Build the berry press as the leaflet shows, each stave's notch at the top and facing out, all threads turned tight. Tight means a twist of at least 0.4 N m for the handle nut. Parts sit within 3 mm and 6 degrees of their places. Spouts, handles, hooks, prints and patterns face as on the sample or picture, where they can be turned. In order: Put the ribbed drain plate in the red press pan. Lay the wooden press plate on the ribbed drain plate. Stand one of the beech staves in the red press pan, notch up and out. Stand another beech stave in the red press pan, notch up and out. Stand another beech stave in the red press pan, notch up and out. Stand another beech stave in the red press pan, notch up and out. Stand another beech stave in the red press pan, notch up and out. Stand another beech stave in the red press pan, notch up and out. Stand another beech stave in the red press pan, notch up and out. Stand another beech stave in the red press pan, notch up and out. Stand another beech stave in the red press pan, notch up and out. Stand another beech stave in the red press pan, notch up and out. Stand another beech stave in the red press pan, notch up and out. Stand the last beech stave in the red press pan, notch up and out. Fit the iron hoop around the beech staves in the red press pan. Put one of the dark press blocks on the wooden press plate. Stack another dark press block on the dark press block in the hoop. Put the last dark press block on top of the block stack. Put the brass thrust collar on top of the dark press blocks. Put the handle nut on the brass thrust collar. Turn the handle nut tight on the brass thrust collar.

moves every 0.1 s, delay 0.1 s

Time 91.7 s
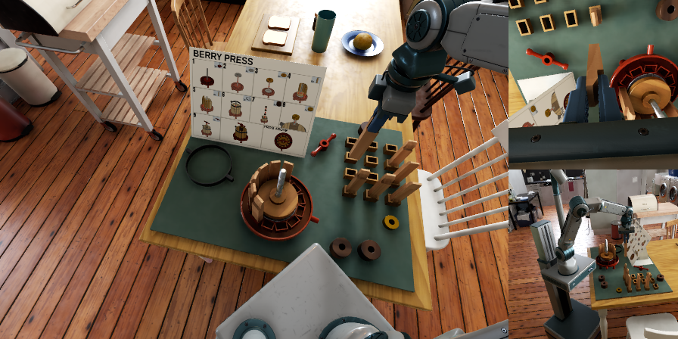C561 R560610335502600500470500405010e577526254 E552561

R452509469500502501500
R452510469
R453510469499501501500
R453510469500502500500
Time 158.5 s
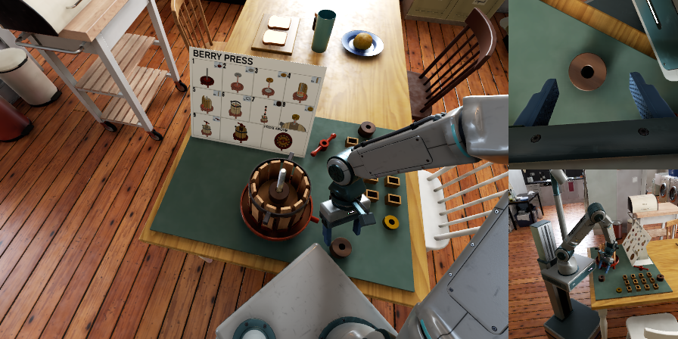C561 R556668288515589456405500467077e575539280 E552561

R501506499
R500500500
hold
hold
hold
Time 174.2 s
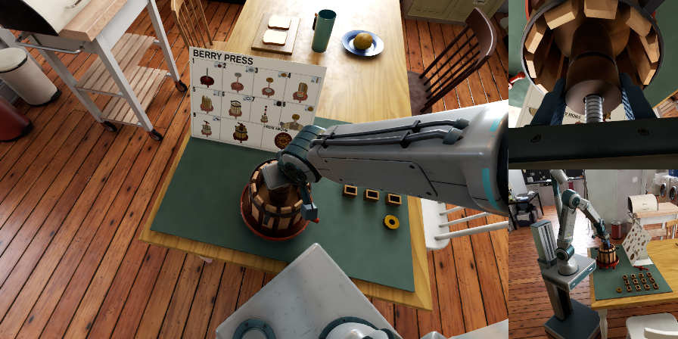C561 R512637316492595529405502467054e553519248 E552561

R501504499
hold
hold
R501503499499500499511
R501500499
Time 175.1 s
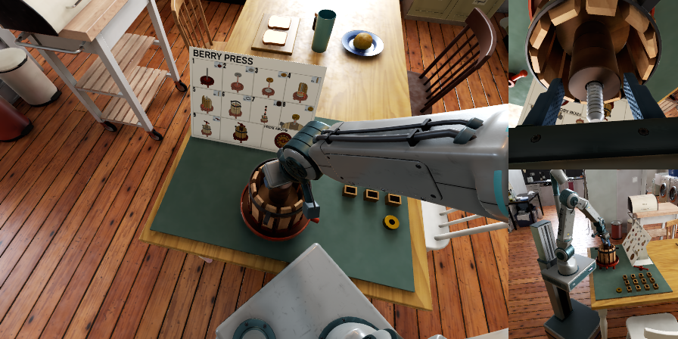C560 R513632316492596528405502468065e553518246 E552561

R535494481491500498500e472494469
R543508476491500497500e480497481
R550518477491500497500e502500497
R553522481492500497500e521501508
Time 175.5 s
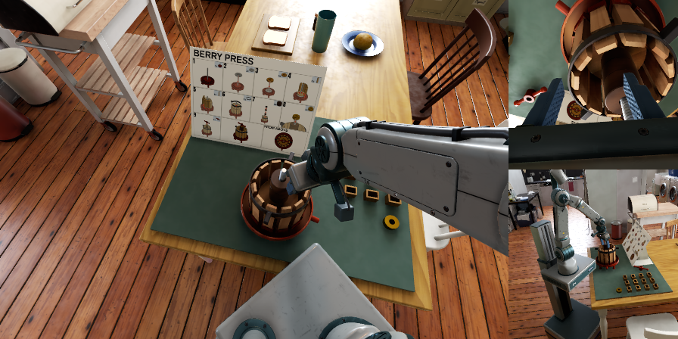C560 R528631308496598517405502468065e545515234 E552561

R552524486492500498500e538504517
R553524491492500498500e545508521
R554524495492500497500e547512524
R554524497491500496500
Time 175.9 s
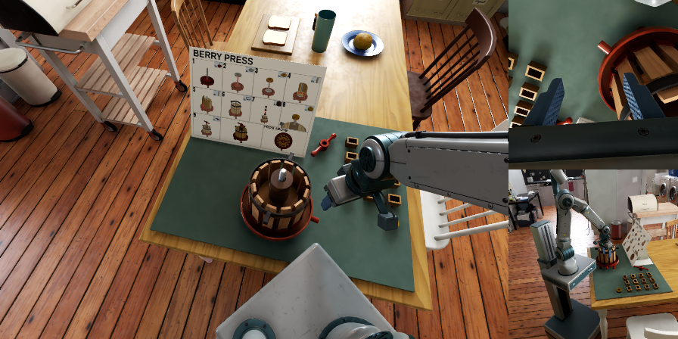C561 R549640303498600505405500468065e558517239 E552561

R554524500491501496500
R554524503491501496500
R554524505492500497500
R553525505491500497500
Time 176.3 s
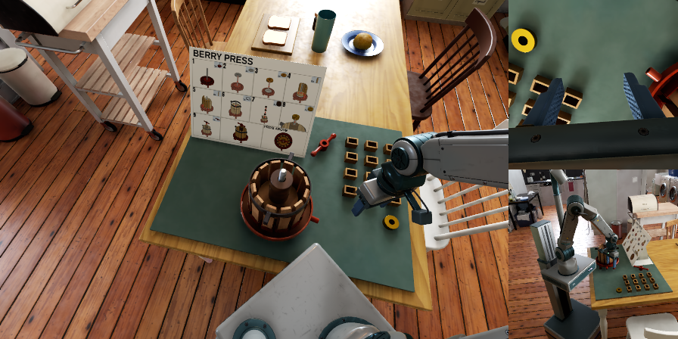C561 R571650303502600493405500468065e576524249 E552561

R552528505491500496500
R549531505490500496500
R544535505491500496500
R538539504492500497500e529536528
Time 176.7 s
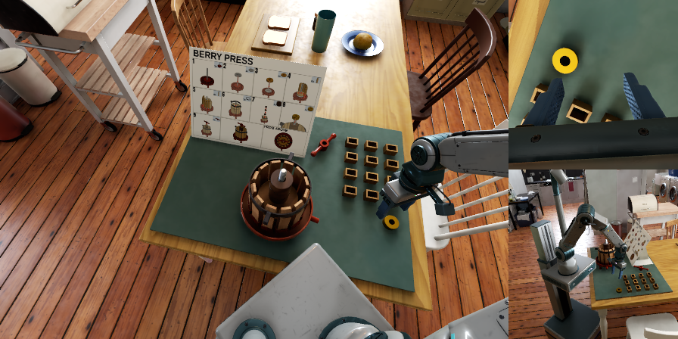C561 R591662304506598479405499468065e590535260 E552561

R525537503495500497500e522532525
R513530501496500498500
R504517501
hold
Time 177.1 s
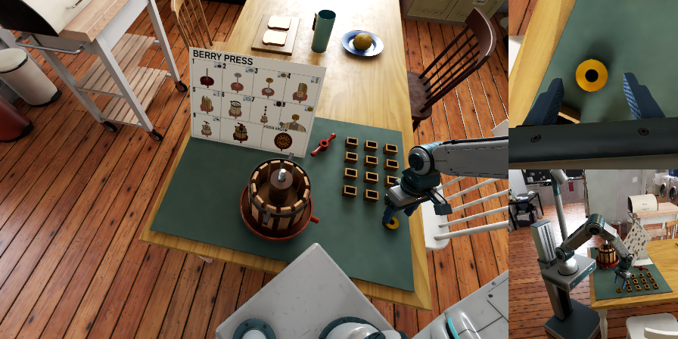C561 R600676305509595472405499468065e600548270 E552561

hold
hold
R501511497
R503523494
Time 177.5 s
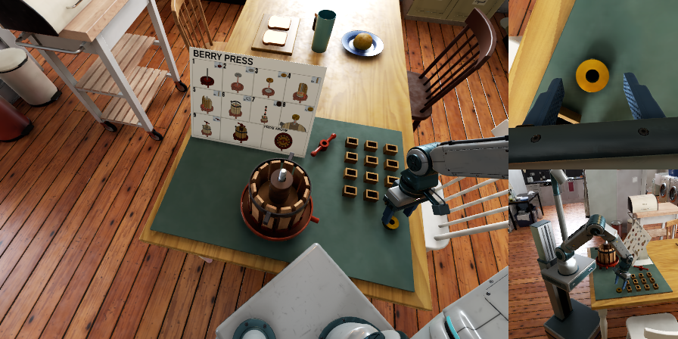C561 R601676305509596472405500468065e600549271 E552561

R502527495
R501523498
R500513499
hold
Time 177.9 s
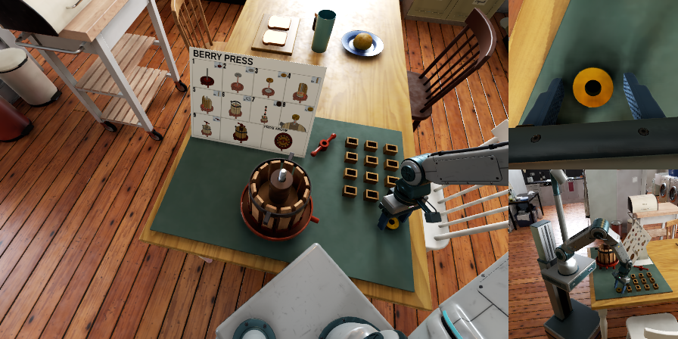C561 R601686304509595472405500468065e602554275 E552561

R500501500500500500460
R500501500500500500460
R499501500500500500460
R499501499500500500490
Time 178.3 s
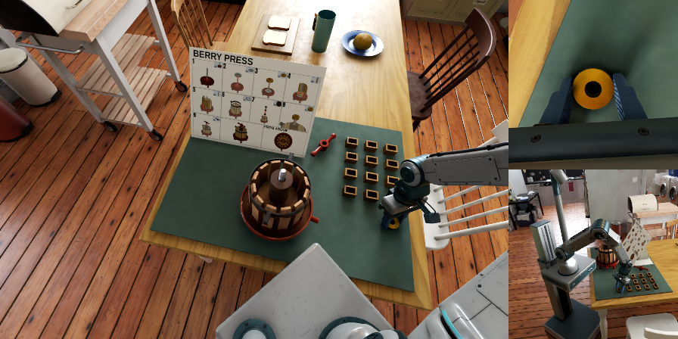C561 R602686304510596472405500468042e602555276 E552561

R499499500500500500490
R497491500500500500490
R493479501
R483468502
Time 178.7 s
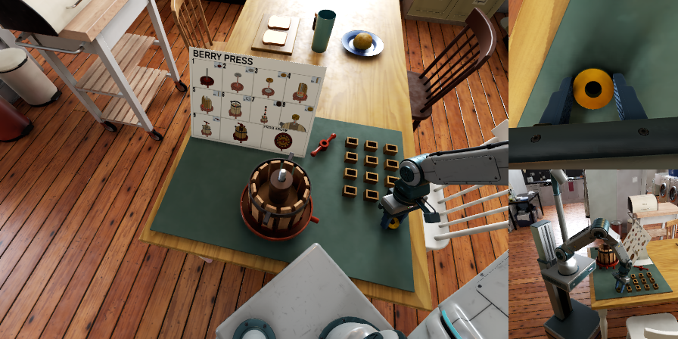C561 R600684304510595472405500468042e601554276 E552561

R473461503
R465459504
R462459505
R460461505e477477487
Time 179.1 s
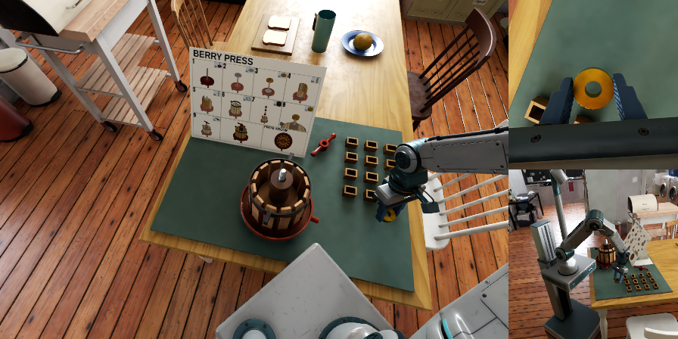C561 R589669305510596472405501468042e594544271 E552561

R460461505
R460461504
R459462505
R458463505
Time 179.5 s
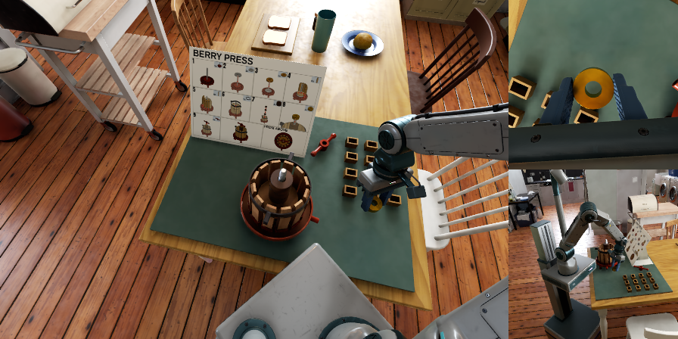C561 R573653307510596472405501468042e583534266 E552561

R458464505
R457465505
R456467505
R454469505
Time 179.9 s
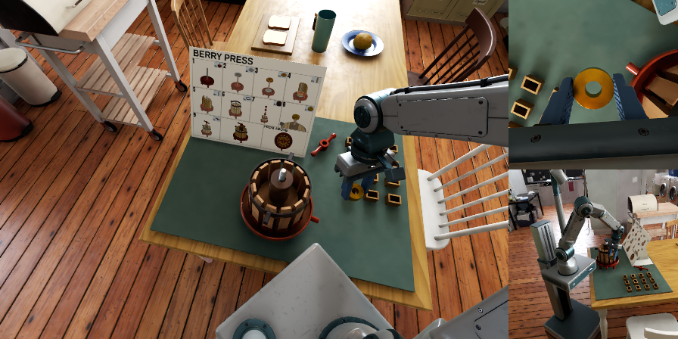C561 R556639309511596472405501468042e573527262 E552561

R454470505500499500500
R453471505
R452472505
R451474505
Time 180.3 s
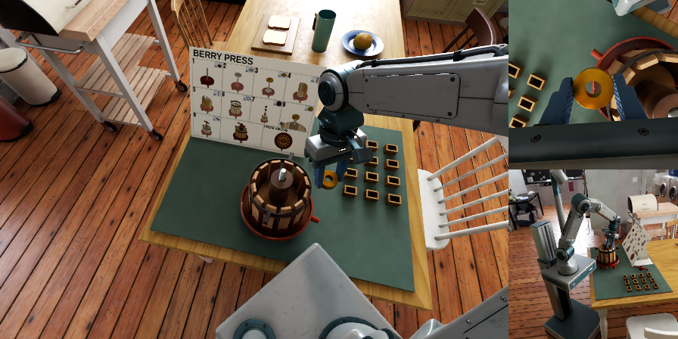C561 R537627312511596473405502468042e564524261 E552561

R452475506e489503512
R456479505
R463484504
R475494503
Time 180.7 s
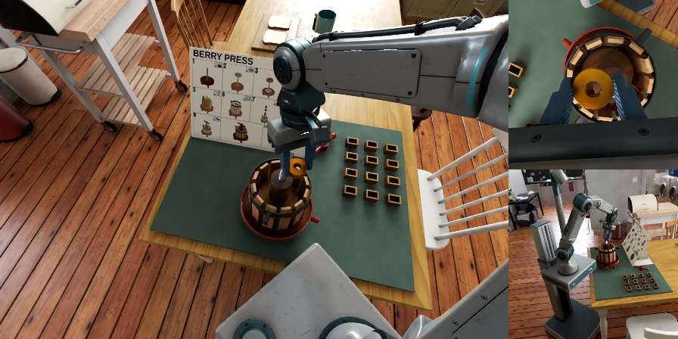C561 R518618314511596473405502468042e559525264 E552561

R488503501
R497505501
R500502500
hold
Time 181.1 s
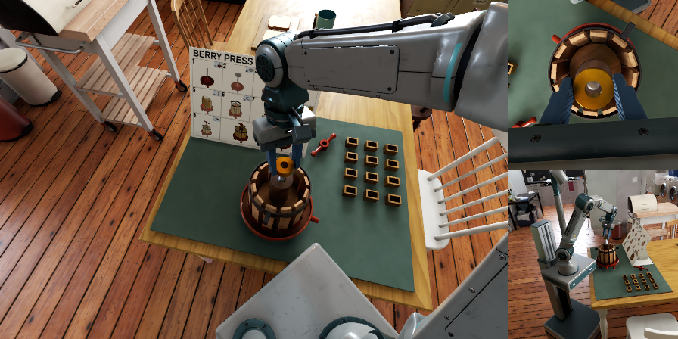C561 R513618315511596473405502468042e557527268 E552561

hold
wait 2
R500502500
R501506500
R501509500
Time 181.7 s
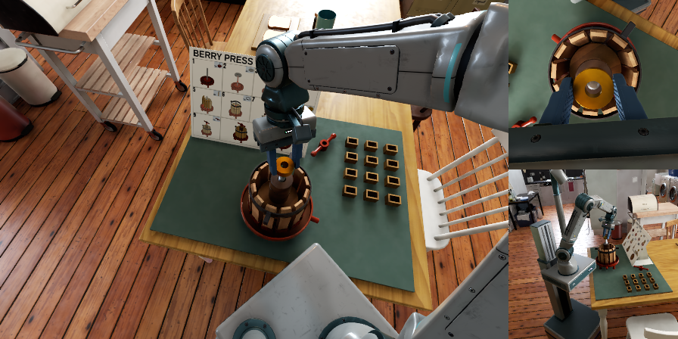C561 R513618315511596473405502468042e557527268 E552561

R500510500
R500513500
R500516500
R500517500
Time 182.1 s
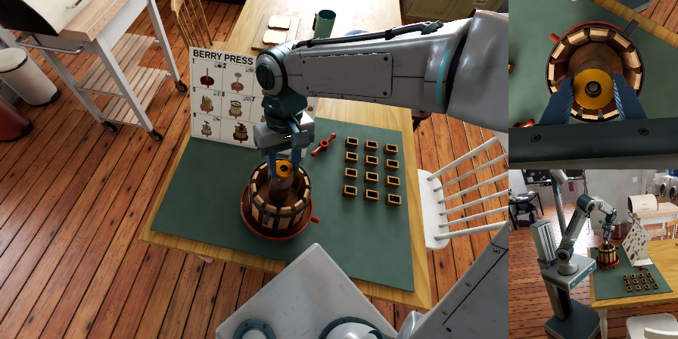C561 R513623315511596473405502468042e557528270 E552561

R500517499
R500515499
R500511500
R500505500
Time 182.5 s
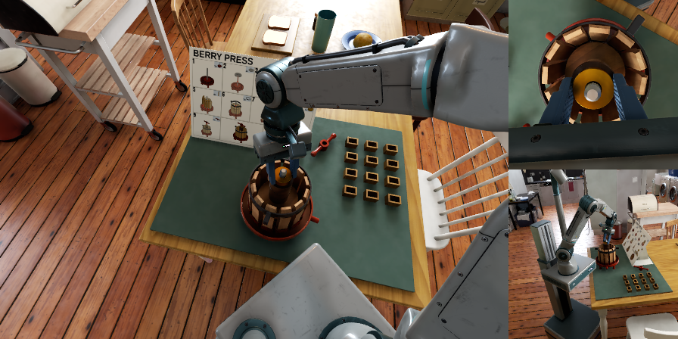C561 R513630315511596473405502468042e557530274 E552561

R500504500
hold
hold
R500503500500500500517
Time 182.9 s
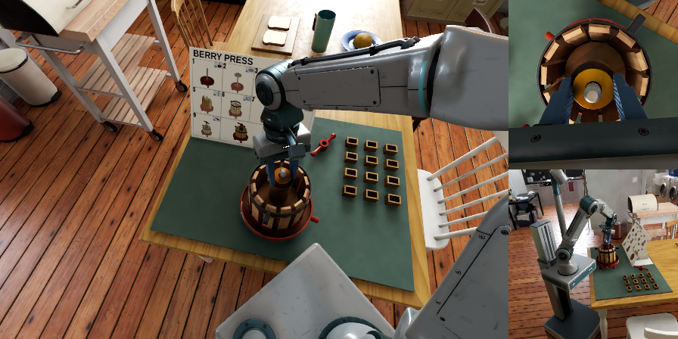C560 R513630315511596473405502468042e557530274 E552561

R500501500
R501492500
R501481500
R500477499
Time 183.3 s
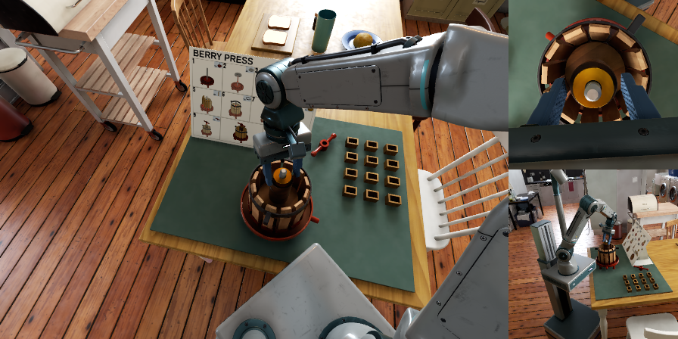C561 R513628315511596473405502468059e557530274 E552561

R500480500
R500487500
hold
hold
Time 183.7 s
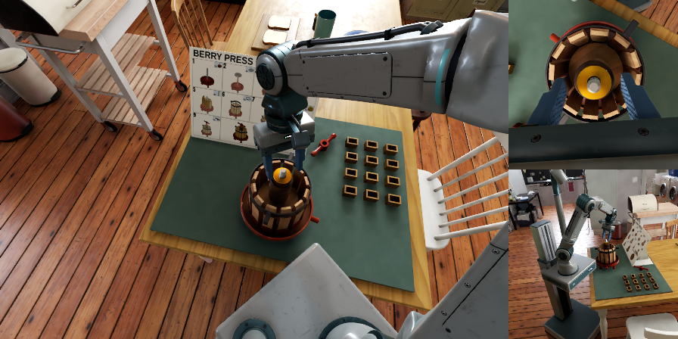C561 R513622315511596473405502468059e557527269 E552561

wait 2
R500500500
hold
Re490497496
Re482494492
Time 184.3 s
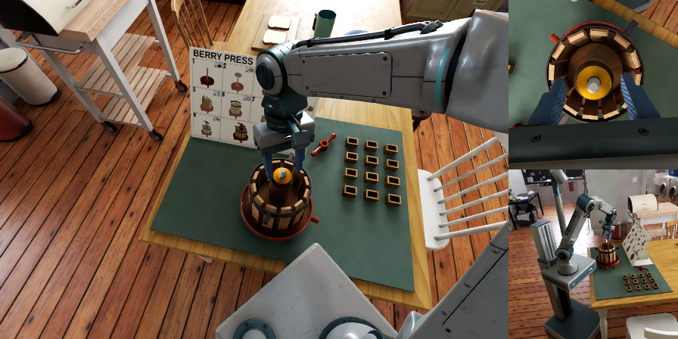C561 R513622315511596473405502468059e557527269 E552561

R499500500e480493490
Re481494492
Re482495492
Re485496493
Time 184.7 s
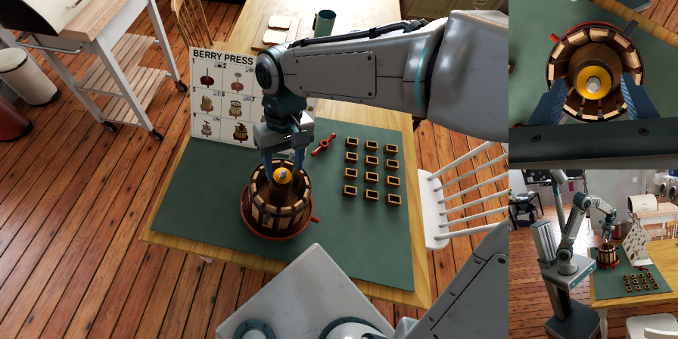C561 R513622315511596473405501468059e549525266 E552561

hold
hold
hold
R502491502500496501497
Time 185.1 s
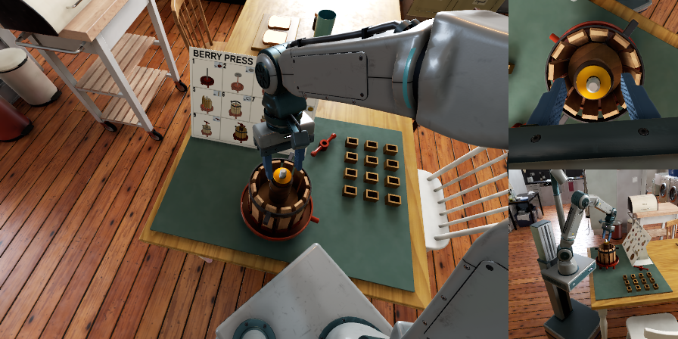C561 R513622315511596473405501468059e546524264 E552561

R504483505501491503500
R510484513502487504500
R514492519502486505500
R515501521501485505500
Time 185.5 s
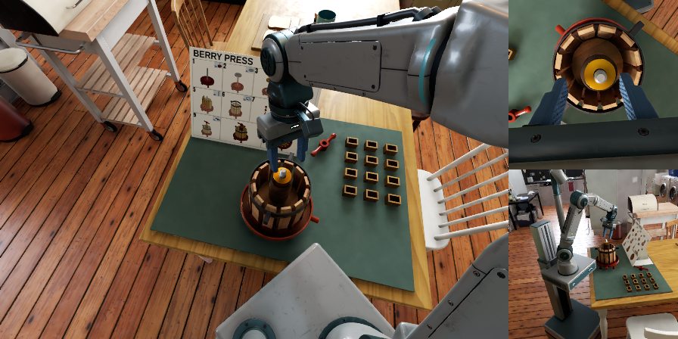C560 R516617318510596476410498456056e547523263 E552561

R513506518501485505500
R513510518502483505500
R516514522503482505500
R519519525503482505500
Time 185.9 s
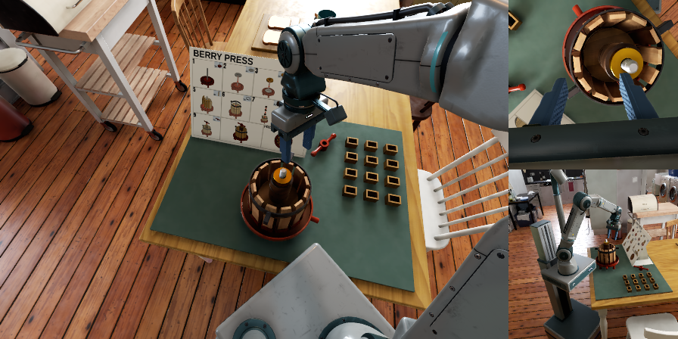C560 R521619326508597479423493436056e550525266 E552561

R521523527502482505500
R522526529503481505500
R523529532503481505500
R524531532503481504500
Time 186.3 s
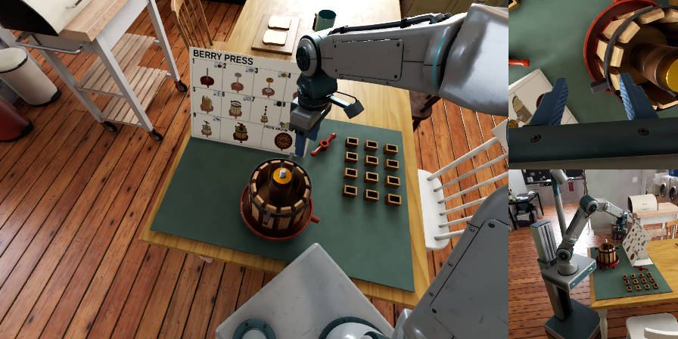C561 R530629338506599484443490418056e556530274 E552561

R525532533503481504500
R525532533504481504500
R525532533504481504500
R524531532504481503500
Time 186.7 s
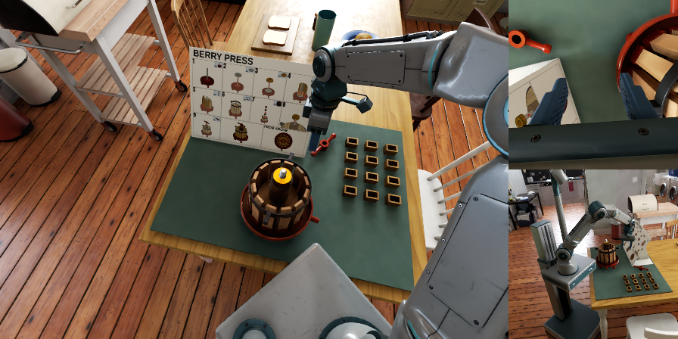C561 R540642351504599489468491406056e564540285 E552561

R523530530504481503500
R521528527504481502500
R519526525504481502500
R516524523504481502500
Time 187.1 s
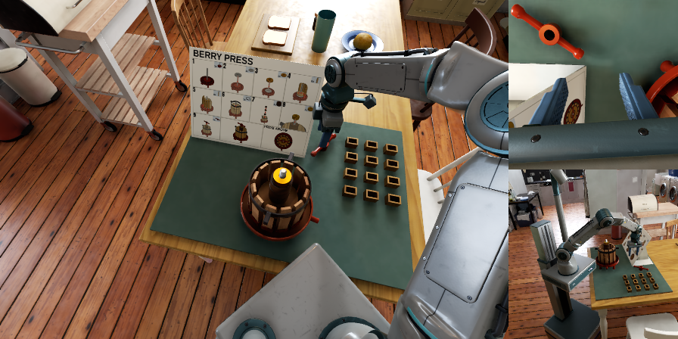C561 R549654363503600494496494400056e571551294 E552561

R515523521504482502500
R515525521503486502500
R516529521502490501500
R513530517502493500500
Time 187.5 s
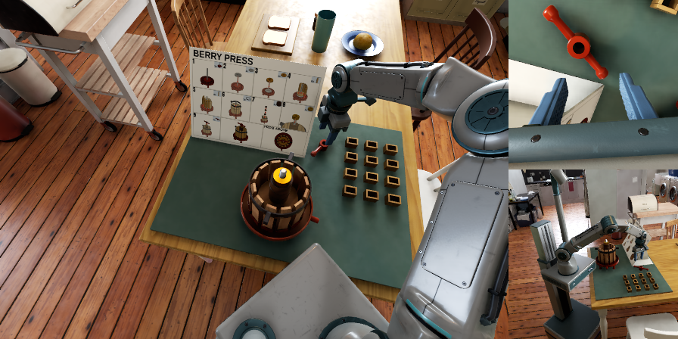C560 R555664372500600498519498402056e577561299 E552561

R508527510502494500500
R504515505
R502506502
hold
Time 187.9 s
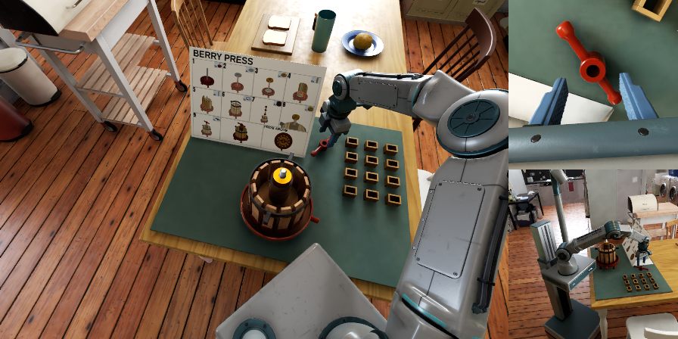C561 R558673376500600500525500403056e579570303 E552561

hold
R500508499500499500500
R500518499500499499500
R500526499500499499500
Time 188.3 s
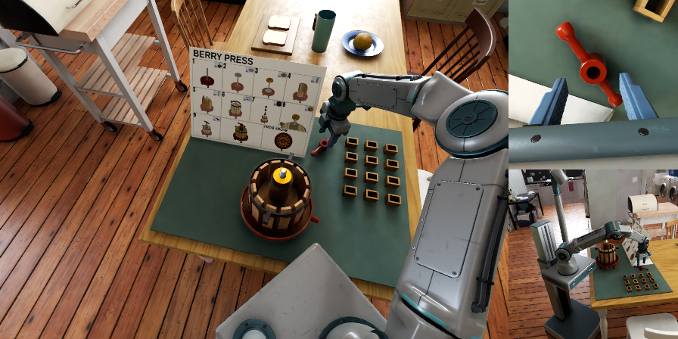C560 R558676376500600500526500403056e579571304 E552561

R500526500
R500523499
R500517499
R500509500
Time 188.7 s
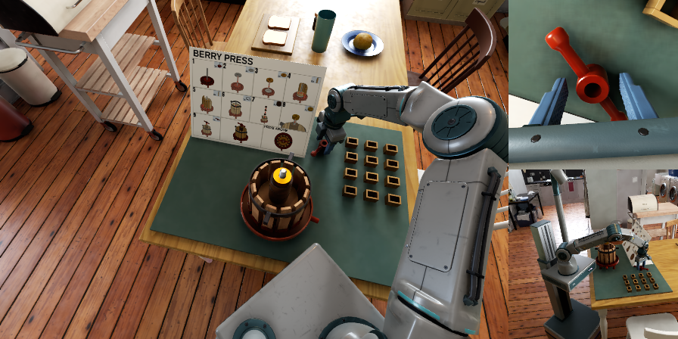C561 R558686376501600500527500404056e578577306 E552561

R500503500
hold
R500500499500500500460
R500500500500500500460
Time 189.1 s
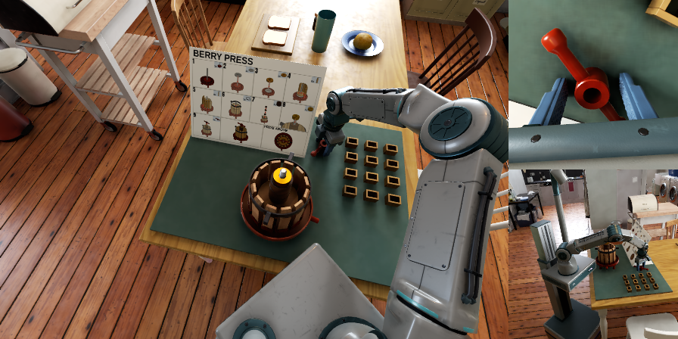C561 R558687376501600500527500404056e578578307 E552561

R500500500500500500460
R500500500500500500490
R500497500500500500490
R500486500500500500490
R499472499
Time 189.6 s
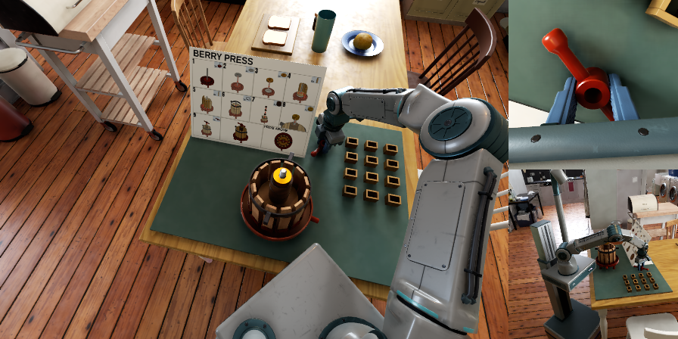C561 R558687376501600500527500404033e578578307 E552561

R497456495
R493447491
R489443486500498500500
R486446480499497500500
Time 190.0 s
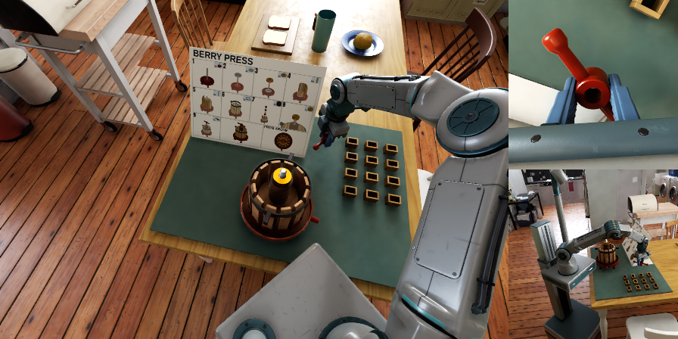C561 R557672374501600500527500404033e578567302 E552561

R482450476500495500500
R479452473500493500500
R477454470500492500500
R475457467499492500500
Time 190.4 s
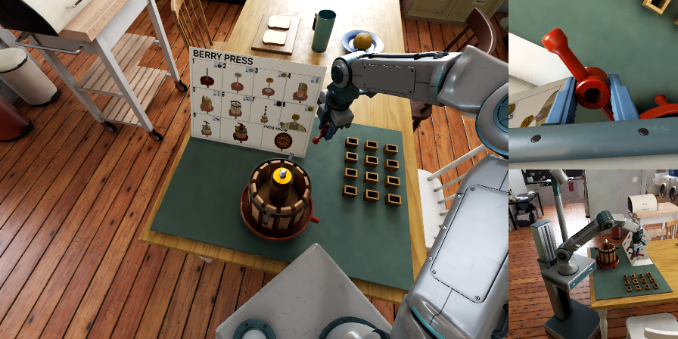C561 R550651365502600501533500406033e576551292 E552561

R474460465499492500500
R473461464500492500500
R473463464500492500500
R472464463500492500500e490474467
